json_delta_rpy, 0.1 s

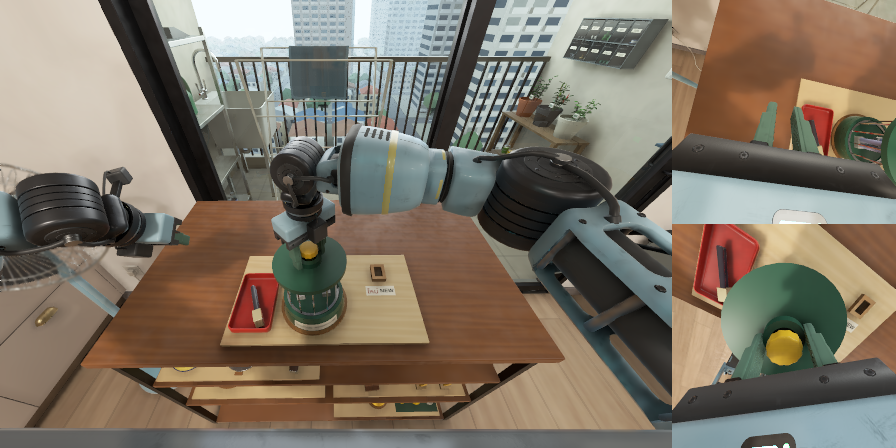R 456 58 204, -1 0 -100, 69 -72 0, 51. L 471 334 234, 57 0 -82, 0 -100 0, 20. Base. Camera 125 0 588, 75 0 -67, 0 -100 0

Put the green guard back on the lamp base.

{"right": {"position": {"x": 0.0, "y": 0.1, "z": -1.0}, "grip": 0.56}}
